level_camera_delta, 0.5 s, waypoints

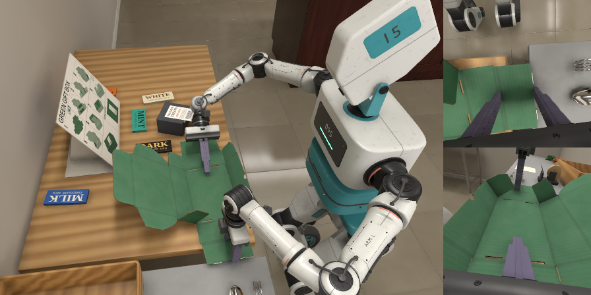R -16 999 874, 15 52 -84, -98 -2 -19, 0. L 70 996 554, -1 100 3, 23 3 -97, 69. Base. Camera 1018, 3 71 70, 100 -4 0

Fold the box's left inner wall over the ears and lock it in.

R503523504505500499500 L493459530503500501497 B500500500
